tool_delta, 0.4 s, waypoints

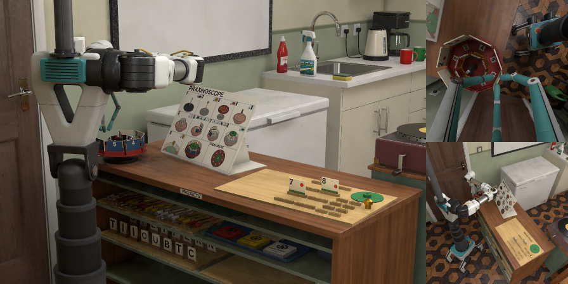R -411 582 2497, 0 100 0, -83 0 -55, 17, tips 0 -15 199, 13 8 199, -13 8 199. Base. Camera 1543, 0 25 97, 100 0 0

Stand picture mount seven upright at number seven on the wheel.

R605414500499501555501t500500500i500500500m500500500 B500499501
